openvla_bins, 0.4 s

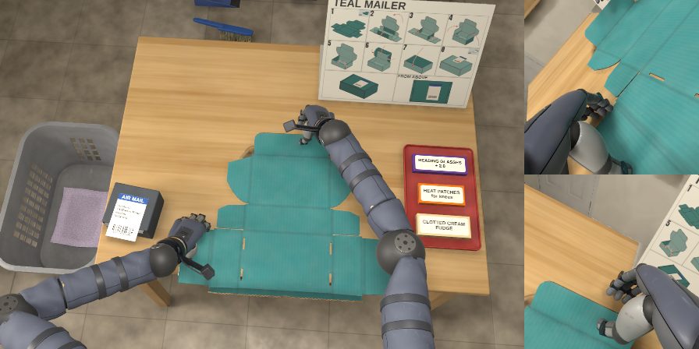R 106 -112 1461, -26 38 89, 6 -91 40, 38, tips 15 20 124, 21 74 126, 4 74 125, -13 74 121, -28 76 109. L -165 179 1414, 1 39 92, -37 85 -36, 85, tips 14 5 124, 21 -95 125, 4 -95 125, -12 -96 122, -28 -97 106. Base. Camera 2124, -1 -39 -92

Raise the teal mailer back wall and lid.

128 143 148 113 127 130 102 128 128 128 128 128 128 128 128 128 128 128 128 128 128 128 128 128 128 128 128 128 217 128 128 128 128 128 128 128 128 128 128 128 128 128 128 128 128 128 128
